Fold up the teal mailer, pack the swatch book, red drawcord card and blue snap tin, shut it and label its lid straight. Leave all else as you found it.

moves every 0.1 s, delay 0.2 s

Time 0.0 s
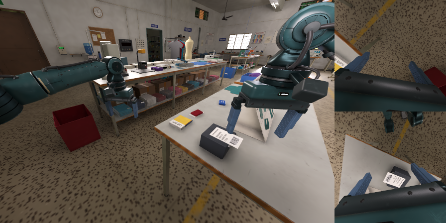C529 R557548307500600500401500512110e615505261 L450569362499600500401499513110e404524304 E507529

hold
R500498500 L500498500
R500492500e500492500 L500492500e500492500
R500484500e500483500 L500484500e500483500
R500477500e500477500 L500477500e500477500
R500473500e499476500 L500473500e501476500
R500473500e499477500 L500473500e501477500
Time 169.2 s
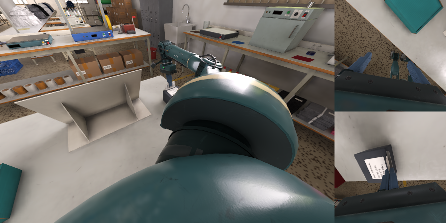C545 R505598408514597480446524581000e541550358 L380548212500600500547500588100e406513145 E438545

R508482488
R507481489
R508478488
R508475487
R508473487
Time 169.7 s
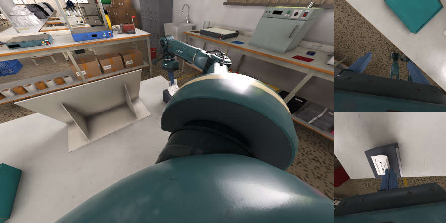C545 R508590403514597480446524581000e548545356 L380548212500600500547500588100e406513145 E438545

R508469486
R509466483500501500500
R511473471500502500500e527460483
R511485459500504500500e533446474
R510494450500505500500e532449469
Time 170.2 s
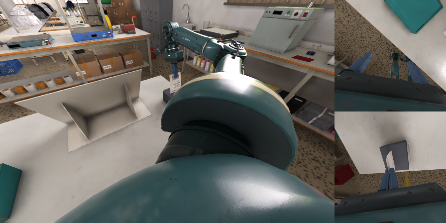C545 R513573394513597480447524581000e560531351 L380548212500600500547500588100e406513145 E438545

R508500447499506501500
R503502447499507501500
R496502448499508501500
R487501449499509501500
R481501450499510501500
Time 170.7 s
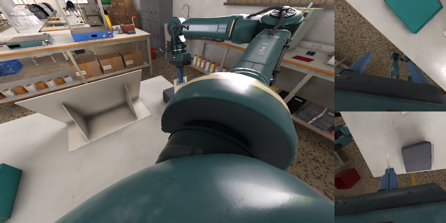C545 R517572368512597479455524586000e573512337 L380548212500600500547500588100e406513145 E438545

R476501452499511501500
R474501453499511500500
R472501453500511500500
R473501455500511501500
R482501470499508501500
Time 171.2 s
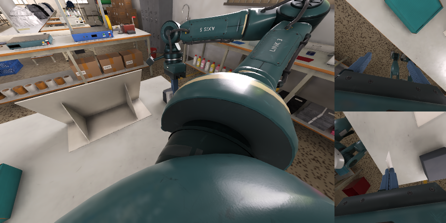C545 R508572345508597477470524592000e574510335 L380548212500600500547500588100e406513145 E438545

R492501488
hold
hold
hold
hold
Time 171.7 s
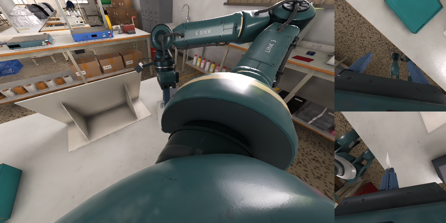C545 R500572332506597476480524595000e572511338 L380548212500600500547500588100e406513145 E438545

B500501502
B502506511
B504512525
B505519539
B506525550
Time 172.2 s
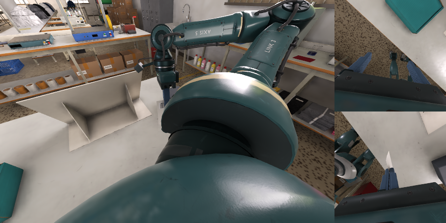C545 R500572332505597476480525595000e571511337 L380548212500600500547500588100e405513144 E438545

B508531559
B509534567
B509536571
B508536572
B508535570
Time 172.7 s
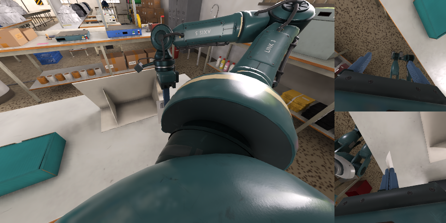C545 R500572332505597476480525595000e572511338 L380548212500600500547500588100e406513145 E438545

B508533566
B507529559
B506524549
B505518537
B503512523
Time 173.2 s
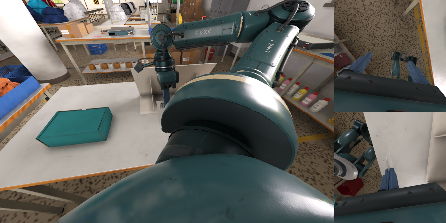C545 R500572332506597476480525595000e572512338 L380548212500600500547500588100e406513145 E438545

B502505511
R501500501500500501500 B509497512
B524491525
B539486542
B547485550
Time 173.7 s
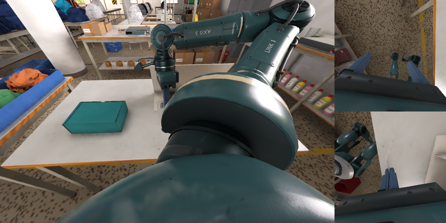C545 R500572332505597476479524595000e571511338 L380548212500600500547500588100e405513145 E438545

B545485549
B534489538
B518494521
hold
hold
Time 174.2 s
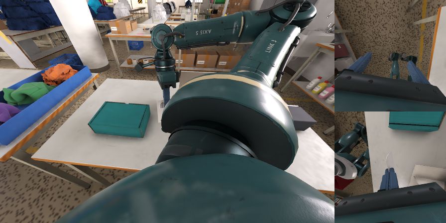C545 R500572332505597476479525595000e572511337 L380548212500600500547500588100e406513144 E438545

hold
hold
hold
hold
hold
